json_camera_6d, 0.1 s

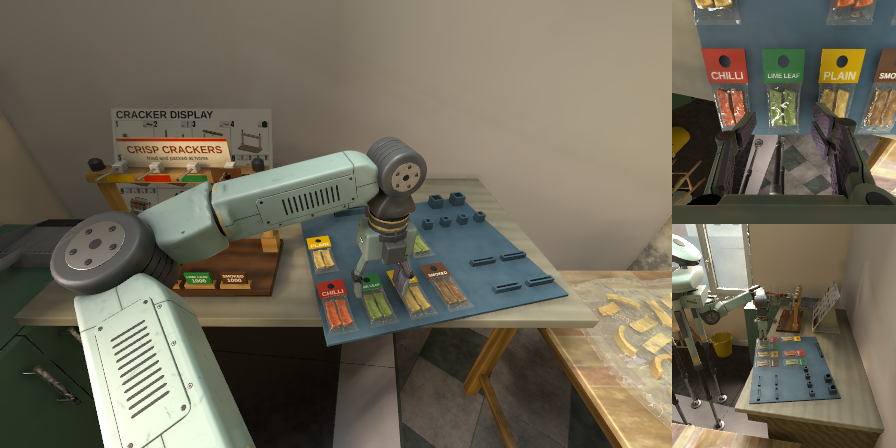R 83 118 551, 1 81 59, 98 -13 17, 71. Base. Head -20 36. Camera 491, 0 -81 -59
{"arm": {"position": [0.083, 0.118, 0.551], "rotation": [-0.217, -0.576, 0.788, 0.976, -0.133, 0.171], "gripper": 0.071}, "base": [0.000, 0.000, 0.000], "head": [-0.349, 0.628]}

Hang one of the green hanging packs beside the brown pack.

{"arm": {"position": [0.083, 0.123, 0.555], "rotation": [-0.216, -0.576, 0.788, 0.976, -0.133, 0.171], "gripper": 0.071}, "base": [0.000, 0.000, 0.000], "head": [-0.352, 0.628]}
